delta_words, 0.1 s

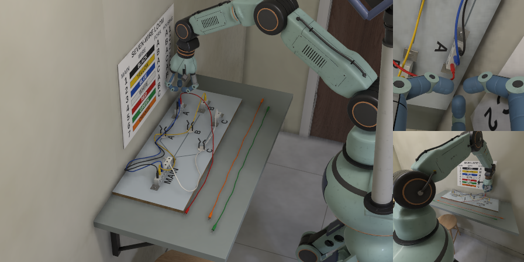R -40 1158 1748, -13 99 5, -88 -14 46, 15, tips 0 -15 132, 14 7 133, -14 8 133. Base. Camera 1254, 1 61 79, 100 -2 0

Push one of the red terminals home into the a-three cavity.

R up 3 near 8 tipaway 0 open 11t500491500i508505499m493504500 B500500500
